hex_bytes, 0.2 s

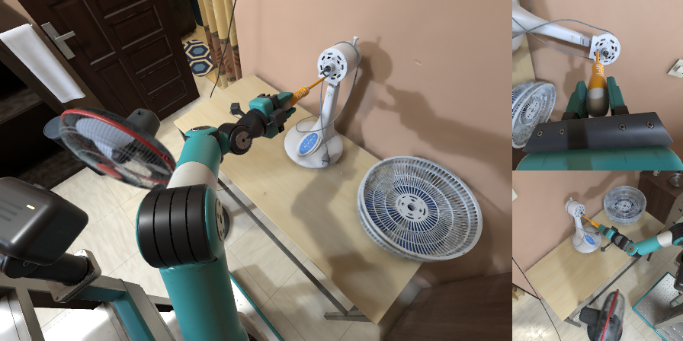R 52 466 483, 69 15 71, -20 -90 38, 31. Camera 1589, -5 86 51, 100 6 0

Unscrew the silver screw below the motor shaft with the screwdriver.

7FE8048007DE804248C6D
